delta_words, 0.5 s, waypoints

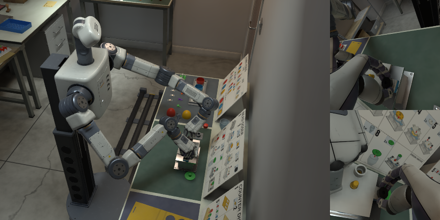R 131 1307 1191, -1 100 1, 91 1 -41, 21, tips 14 29 124, 23 65 125, 6 64 125, -9 41 58, -21 40 52. L 159 1306 1326, 0 100 -1, 83 1 55, 21, tips 16 -29 124, 24 -65 125, 7 -65 125, -10 -41 57, -21 -41 52. Base. Camera 1405, 1 64 77, 100 -2 0

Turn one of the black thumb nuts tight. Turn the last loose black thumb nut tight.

R right 1 up 2 away 1 tipnear 1 cw 10 close 15t504512497i499496499m500495498r499501499l500502498 L left 1 up 2 cw 10 close 15t499491497i499505498m500505498r499499499l500500499 B500500500
